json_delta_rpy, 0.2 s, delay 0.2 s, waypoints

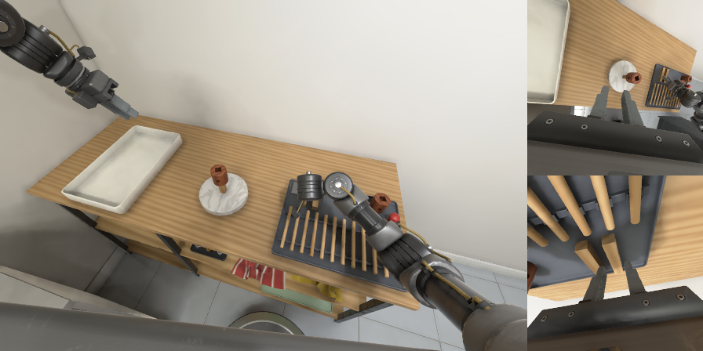R 604 -115 63, 52 -10 -85, 19 98 0, 33. L 593 426 393, 27 -36 -89, -19 -93 32, 24. Base. Camera 127 7 727, 64 6 -77, 9 -100 0

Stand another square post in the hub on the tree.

{"right": {"position": {"x": 0.0, "y": -0.6, "z": -36.3}}, "left": {"position": {"x": -0.6, "y": -0.3, "z": -0.8}, "rotation": {"roll": 0.1, "pitch": 0.2, "yaw": 0.1}}}
